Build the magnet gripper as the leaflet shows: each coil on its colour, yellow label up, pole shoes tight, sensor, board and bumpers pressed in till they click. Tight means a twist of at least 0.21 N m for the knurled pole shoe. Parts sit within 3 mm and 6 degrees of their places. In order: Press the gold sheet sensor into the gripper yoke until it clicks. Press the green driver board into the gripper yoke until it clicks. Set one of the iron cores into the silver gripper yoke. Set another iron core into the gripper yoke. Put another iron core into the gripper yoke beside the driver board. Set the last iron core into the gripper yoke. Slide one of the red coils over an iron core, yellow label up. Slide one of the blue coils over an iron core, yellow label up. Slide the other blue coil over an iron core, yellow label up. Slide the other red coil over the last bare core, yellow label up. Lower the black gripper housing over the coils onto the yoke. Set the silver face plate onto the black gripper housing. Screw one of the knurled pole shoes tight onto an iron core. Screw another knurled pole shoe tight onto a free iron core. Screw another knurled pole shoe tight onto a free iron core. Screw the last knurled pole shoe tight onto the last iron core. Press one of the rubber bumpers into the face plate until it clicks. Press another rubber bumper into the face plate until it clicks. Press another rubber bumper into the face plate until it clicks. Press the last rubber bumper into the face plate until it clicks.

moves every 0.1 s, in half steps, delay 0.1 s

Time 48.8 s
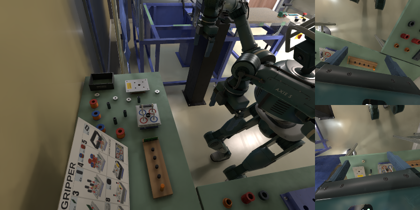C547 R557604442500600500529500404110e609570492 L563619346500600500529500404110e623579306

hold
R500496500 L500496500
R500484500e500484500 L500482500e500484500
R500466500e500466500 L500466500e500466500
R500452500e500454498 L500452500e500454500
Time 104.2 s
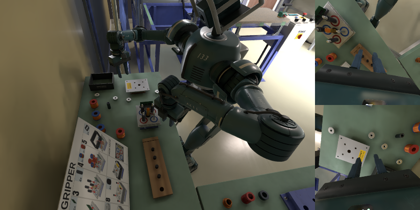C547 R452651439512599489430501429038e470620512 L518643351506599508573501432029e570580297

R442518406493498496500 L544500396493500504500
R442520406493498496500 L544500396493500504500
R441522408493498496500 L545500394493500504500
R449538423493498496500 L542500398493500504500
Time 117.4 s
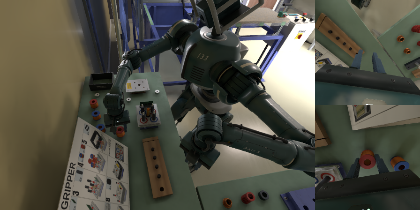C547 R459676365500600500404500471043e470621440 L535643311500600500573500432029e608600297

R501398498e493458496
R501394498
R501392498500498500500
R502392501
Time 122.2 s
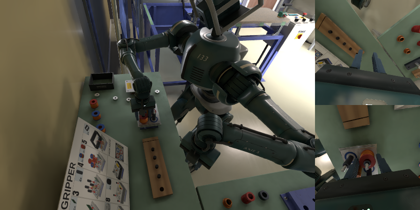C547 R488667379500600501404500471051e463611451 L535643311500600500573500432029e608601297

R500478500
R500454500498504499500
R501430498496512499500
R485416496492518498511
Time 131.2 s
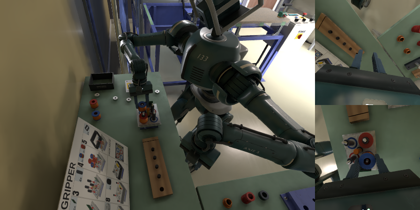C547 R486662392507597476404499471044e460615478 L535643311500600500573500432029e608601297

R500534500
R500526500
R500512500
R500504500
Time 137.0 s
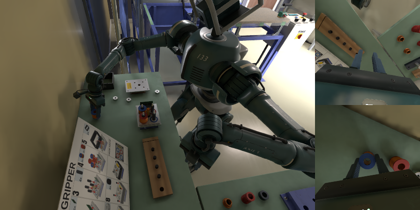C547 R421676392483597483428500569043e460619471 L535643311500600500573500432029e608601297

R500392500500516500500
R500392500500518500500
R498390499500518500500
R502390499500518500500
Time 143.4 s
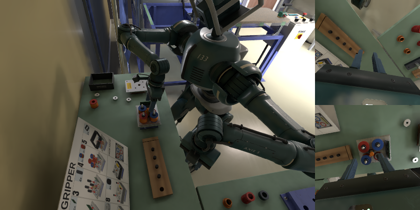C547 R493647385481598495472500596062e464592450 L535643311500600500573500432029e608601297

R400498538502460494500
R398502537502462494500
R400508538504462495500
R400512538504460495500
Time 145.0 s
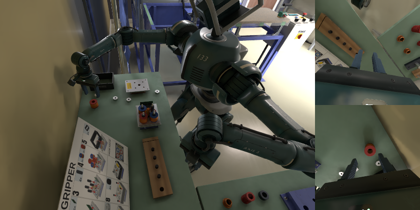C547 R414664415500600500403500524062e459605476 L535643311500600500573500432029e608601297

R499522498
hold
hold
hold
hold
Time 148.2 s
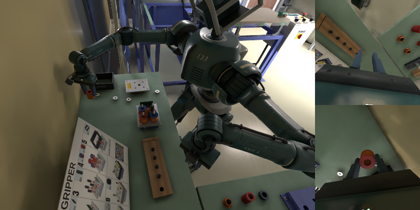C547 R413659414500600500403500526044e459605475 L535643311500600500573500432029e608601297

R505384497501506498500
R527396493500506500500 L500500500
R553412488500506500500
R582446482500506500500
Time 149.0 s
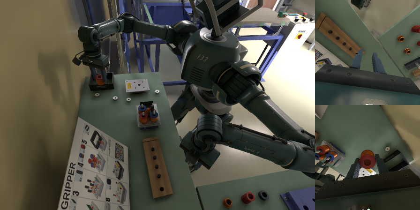C547 R437632409499600500406500534044e460590480 L535643311500600500573500432029e608601297

R614500472501506498500
R614500472501506498500
R614500472501506498500
R614498472501506498500
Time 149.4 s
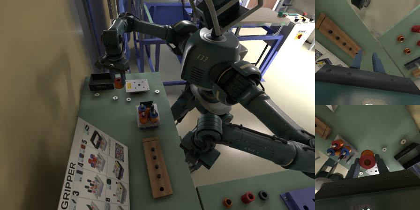C547 R463632403500600500408500539044e460589478 L535643311500600500573500432029e608601297

R614498472500506500500
R614500472500506500500
R613504474501506498500
R600524477501508498500
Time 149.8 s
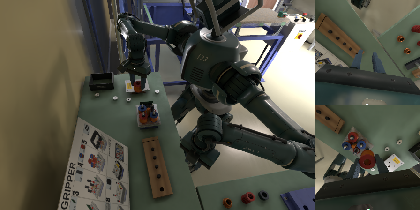C547 R484632398499600500410499543044e461586471 L535643311500600500573500432029e608601297

R585550481
R551578488501506498500
R520590495
R502576501498504499500
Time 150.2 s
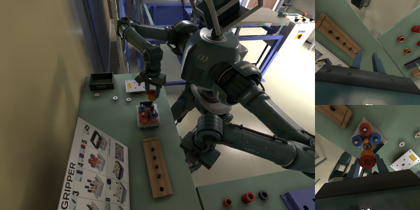C547 R499644395500600501412500547044e461589461 L535643311500600500573500432029e608601297

R499552502
R500526500
Re501498498
hold
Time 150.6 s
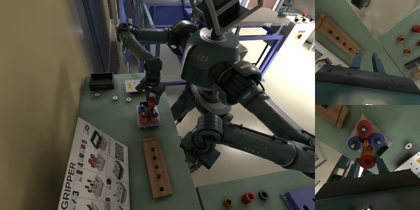C547 R499654395500600499412500547044e460595461 L535643311500600500573500432029e608601297

hold
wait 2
R500500500
R500504500502498501500
R500508500
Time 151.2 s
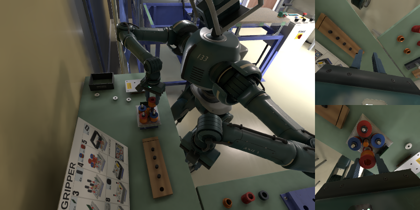C547 R499654395500600500412500547044e461595461 L535643311500600500573500432029e608601297

R500510500
R500510500
R500508500
R500508500
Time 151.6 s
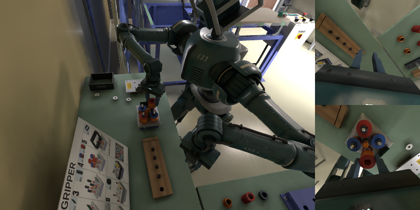C547 R499656395500600500412499547044e461596460 L535643311500600500573500432029e608601297

R500510500
R500510500
R500510500
R500506500
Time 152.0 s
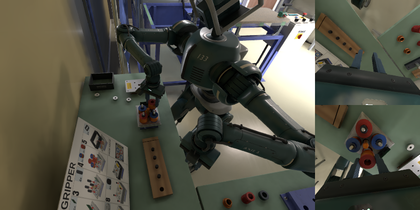C547 R499658395500600500412500547044e460597460 L535643311500600500573500432029e608601297

hold
hold
R500508500
R500518500
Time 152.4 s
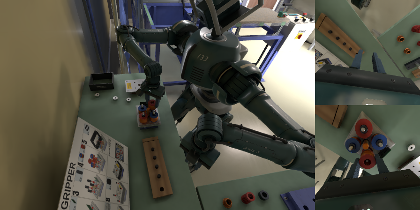C547 R499659395500600500412500547044e460598460 L535643311500600500573500432029e608601297

R500530500
R500536500
R498534499
R498524499
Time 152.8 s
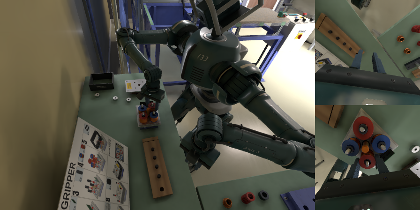C547 R499666395500600500411500547044e460600460 L535643311500600500573500432029e608601297

R498512499
hold
hold
R500498500
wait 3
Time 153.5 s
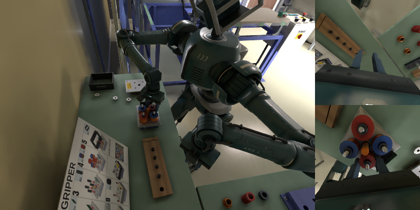C547 R499668395500600500412500547044e460602460 L535643311500600500573500432029e608601297

R500500500500500500510
R500500500500500500507
hold
hold
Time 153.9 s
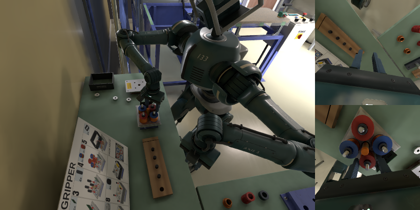C547 R499668395500600500412500547051e460602460 L535643311500600500573500432029e608601297

R500494500
R500482500
R498460499500494500500
R498434501500474500500
R490420507500456500473
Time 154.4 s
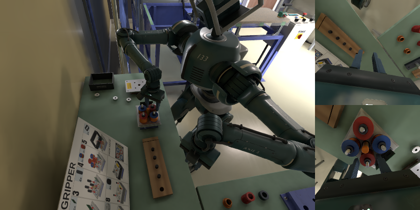C547 R498664395500600500411500545051e460600460 L535643311500600500573500432029e608601297

R471424521500446500500
R450440536500444500500
R432466549500442500500
R424488555500442500500
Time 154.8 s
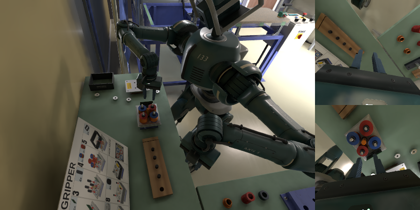C547 R493648399499600500401499512029e460593467 L535643311500600500573500432029e608601297

R419498556498442499500
R417502557498440499500
R419504558500440500500
R419506558499440502500
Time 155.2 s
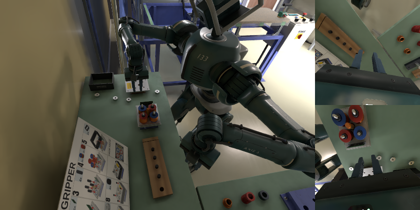C547 R476647410500600500404500470024e460596485 L535643311500600500573500432029e608601297

R419510556499440502500e513510562
R419514558499440502500e516506561
R421514557500442500500
R419516556500442500500
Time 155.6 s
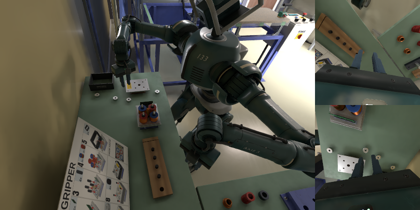C547 R460649422500600500425500434024e462598498 L535643311500600500573500432029e608601297

R419518556499442502500
R419518556499440502500
R419518556499440502500
R419518556499440502500
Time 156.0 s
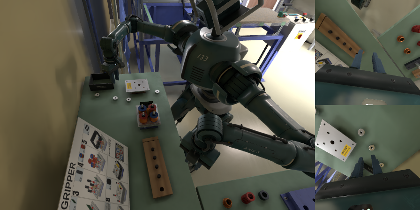C547 R443652434500600500459500409024e465601507 L535643311500600500573500432029e608601297

R421520557499442502500
R426524554499446502500
R434538548499454502500
R451546534501466502500
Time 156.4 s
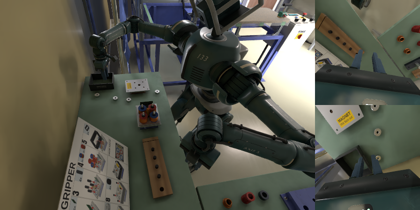C547 R426657445500600499499499400024e467603510 L535643311500600500573500432029e608601297

R474546518501482502500
R493536504
hold
hold
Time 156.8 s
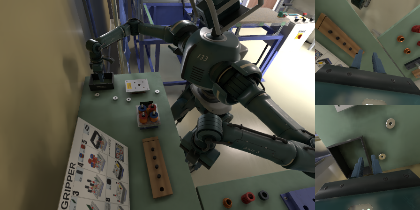C547 R420666450500600500514500401024e467606510 L535643311500600500573500432029e608601297

R501500498
hold
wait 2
R499510502500498500494
R496524505
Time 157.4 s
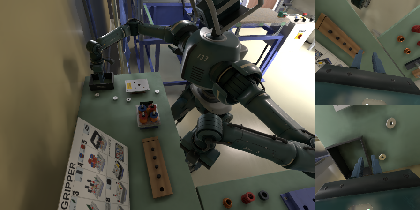C547 R420667450499600500515500401022e467607510 L535643311500600500573500432029e608601297

R495540505501498498500
R495550503501496498500e498510493
R498546501
R499532502500498500500
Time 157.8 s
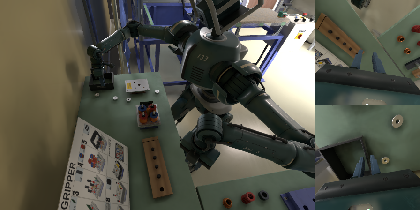C547 R419675451501600500517500401018e467609509 L535643311500600500573500432029e608601297

R500518500500498500500
hold
R500500500
R500500500499500502482
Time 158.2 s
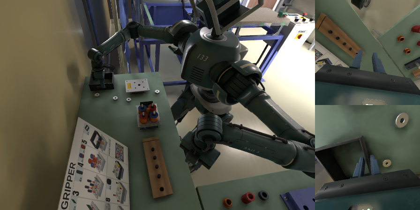C547 R419678451501600500518500402018e466610508 L535643311500600500573500432029e608601297

R500500500
R500500500500500500500
hold
hold
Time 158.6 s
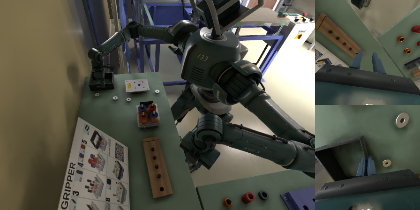C547 R419678451500600500518500402005e466610509 L535643311500600500573500432029e608601297

hold
R500484500
R502464499498506499500
R512440487500520500500
R527424470502534501500
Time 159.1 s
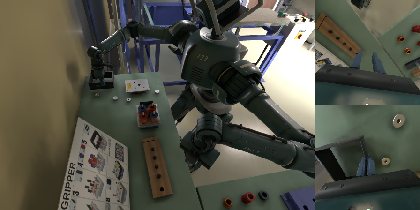C547 R419674451500600499515499401005e467609509 L535643311500600500573500432029e608601297

R544426448502544501500
R559440434502548499500
R567450426502550499500
R568454424501550498500
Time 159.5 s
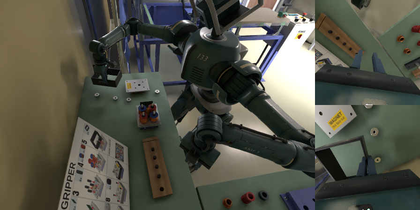C547 R431659437500600500477500403005e465604506 L535643311500600500573500432029e608601297

R567454426500550500500
R570454424502550501500e483476449
R570456424502550499500e484470446
R570458424501550498500
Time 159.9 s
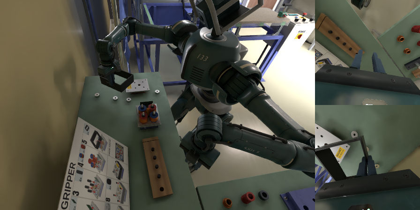C547 R444651424500600500448500415005e462601499 L535643311500600500573500432029e608601297

R570464422501552498500
R571470420502552499500
R573482419502550499500
R573488419501550498500
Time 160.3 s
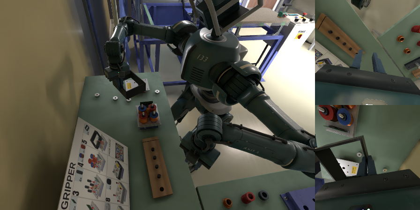C547 R458645408500600500420500440005e460596485 L535643311500600500573500432029e608601297

R576494418501550498500
R571500420502550499500
R564516429502542501500
R552532442500532500500
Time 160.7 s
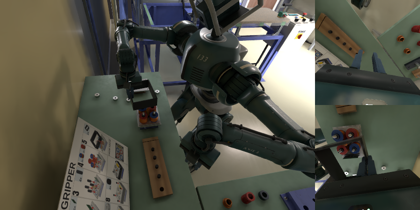C547 R475645389499600500403499475005e460594464 L535643311500600500573500432029e608601297

R530540467501518498500
R512536489
R500522500
hold
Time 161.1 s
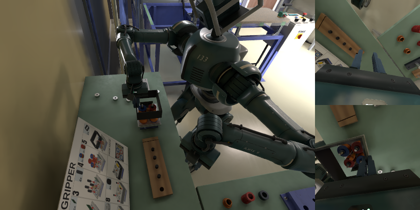C547 R479652385499600500402499482005e461597458 L535643311500600500573500432029e608601297

hold
hold
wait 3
R500508500499500498500 Le502488501
R499522502
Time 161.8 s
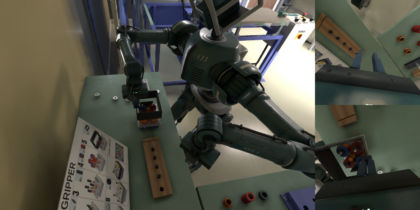C547 R479653385500600500402500482005e461597459 L535643311500600500573500432029e608601297

R501534502501500496500
R501542502
R500536500
R502528501
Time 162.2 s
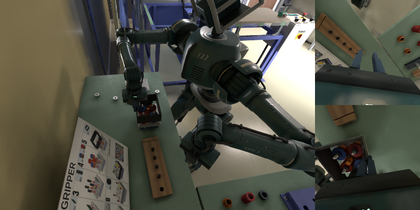C547 R479660385501600500402501482005e460600459 L535643311500600500573500432029e608600297

R502514501
hold
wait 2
R500500500
R500504500
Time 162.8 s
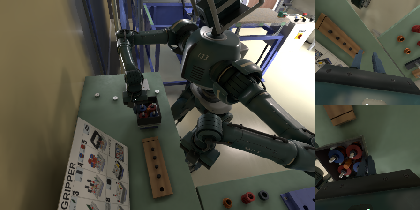C547 R479663385501600500402501482005e460602459 L535643311500600500573500432029e608600297

R499506502500498500500
R499506502
R502506501
R502508501
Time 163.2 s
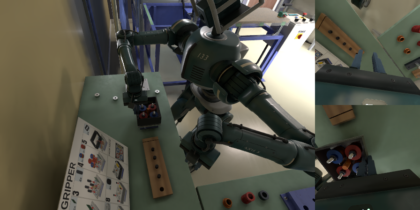C547 R479665385500600500402500481005e460603459 L535643311500600500573500432029e608600297

R500508500
R500506500
R500506500
hold
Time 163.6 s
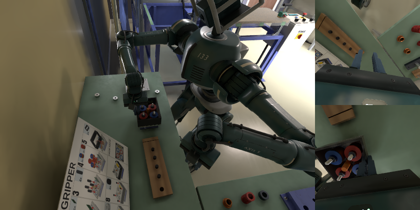C547 R479666385500600500402500481005e461604459 L535643311500600500573500432029e608600297

R500498500501500498500
hold
hold
hold
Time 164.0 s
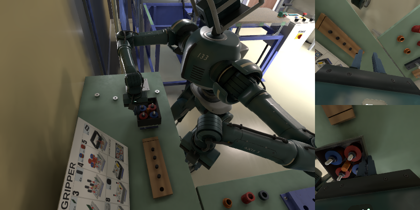C547 R479666385501600500402501481005e461604459 L535643311500600500573500432029e608600297

hold
hold
R500498500500500500510
R500500500500500500507
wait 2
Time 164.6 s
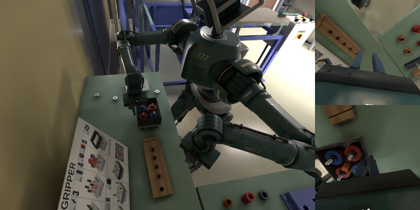C547 R479666385500600500402500481012e461604459 L535643311500600500573500432029e608600297

hold
R500490500
R500476500
R500452500
R500432500
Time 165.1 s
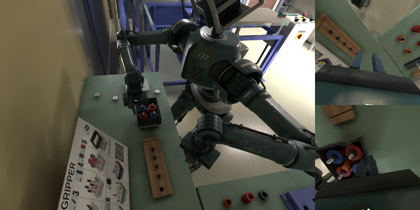C547 R479664385501600500402501481012e461603459 L535643311500600500573500432029e608600297

R500432500
R500446500
R500468500
R500486500
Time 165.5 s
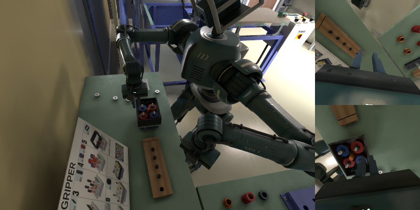C547 R479650385501600500402501481012e461596459 L535643311500600500573500432029e608600297

hold
R500500500
hold
B497498497
B489492488
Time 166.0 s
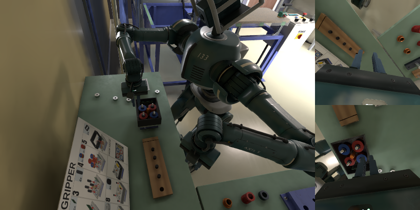C547 R479650385501600500402501481012e461595459 L535643311500600500573500432029e608600297

B477484477
B466477466
B458472459
B453470453
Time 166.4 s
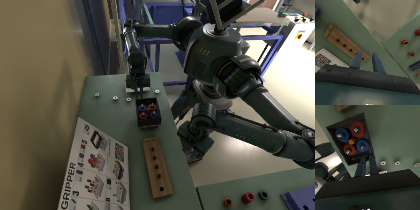C547 R484650406501600500400501490012e472595482 L533643328500600500566500425029e604600307

B453469452
B456471455
B461475461
B470481470
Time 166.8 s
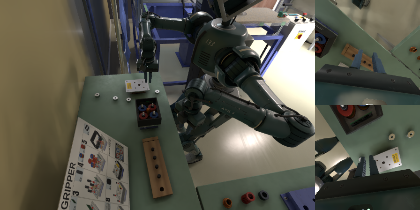C547 R494649437501600500400501503012e493595513 L533643352500600500556500417029e601600322

R500500498500500500500 B482488481
hold
R496502498
hold
